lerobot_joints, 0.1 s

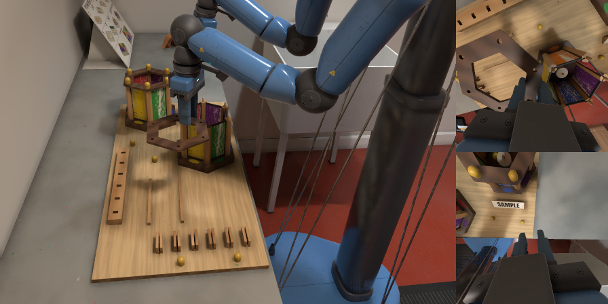R joints 30 3 117 0 -110 -45, 425 -407 222, 14 -8 -99, 25 -96 11, 23. L joints -31 18 92 0 -110 1, 483 -22 195, 0 0 -100, -50 -87 0, 27. Torso joints 816. Base. Camera 521 884 726, -13 -81 -58, -99 13 4
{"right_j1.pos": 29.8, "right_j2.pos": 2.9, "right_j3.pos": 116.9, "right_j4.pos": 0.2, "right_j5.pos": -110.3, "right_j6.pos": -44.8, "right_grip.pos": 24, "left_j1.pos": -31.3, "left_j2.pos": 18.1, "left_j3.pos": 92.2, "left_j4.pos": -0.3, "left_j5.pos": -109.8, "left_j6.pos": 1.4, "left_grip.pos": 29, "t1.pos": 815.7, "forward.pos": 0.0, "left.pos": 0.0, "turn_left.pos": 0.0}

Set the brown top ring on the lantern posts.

{"right_j1.pos": 29.8, "right_j2.pos": 2.9, "right_j3.pos": 116.9, "right_j4.pos": 0.3, "right_j5.pos": -110.3, "right_j6.pos": -44.8, "right_grip.pos": 24, "left_j1.pos": -38.5, "left_j2.pos": 19.0, "left_j3.pos": 90.9, "left_j4.pos": -0.3, "left_j5.pos": -109.6, "left_j6.pos": 8.7, "left_grip.pos": 0, "t1.pos": 815.7, "forward.pos": -0.1, "left.pos": 0.0, "turn_left.pos": 0.0}
